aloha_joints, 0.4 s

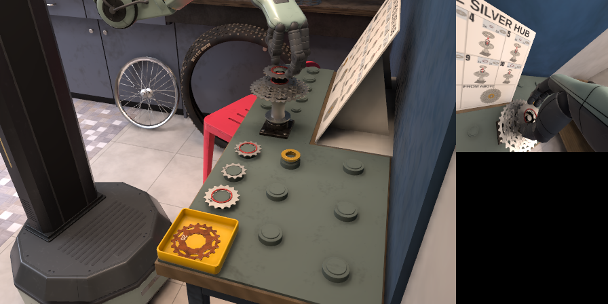R joints -20 26 94 -30 -96 43, 685 129 167, -1 -2 -100, 84 -54 0, 49, tips 20 22 149, 30 88 150, 8 94 150, -13 51 68. Torso joints 697. Camera 1033 -659 530, -44 69 -57, 85 52 -3
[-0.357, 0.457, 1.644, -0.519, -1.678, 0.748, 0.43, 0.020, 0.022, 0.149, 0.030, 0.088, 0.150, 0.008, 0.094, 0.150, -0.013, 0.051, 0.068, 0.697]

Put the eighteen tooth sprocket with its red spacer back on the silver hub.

[-0.360, 0.449, 1.638, -0.525, -1.664, 0.755, 0.30, 0.021, 0.034, 0.147, 0.030, 0.086, 0.149, 0.008, 0.086, 0.149, -0.013, 0.050, 0.068, 0.697]
